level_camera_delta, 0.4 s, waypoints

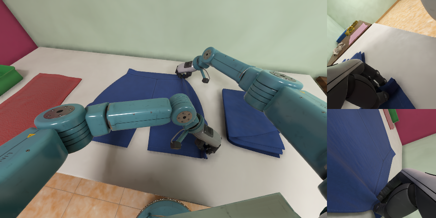R 111 473 603, 5 91 42, -96 -7 26, 2, tips 12 39 123, 17 55 124, 5 56 124. L 149 474 184, 1 100 0, -98 1 19, 0, tips 15 -43 122, 25 -55 125, 4 -55 124. Base. Head -10 52. Camera 1288, 0 79 62, 100 0 0

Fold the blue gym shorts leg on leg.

R501502501500500500498t507530486i502482492m500491496 L499504501500500501500t504476488i495519491m501508496 B500500500
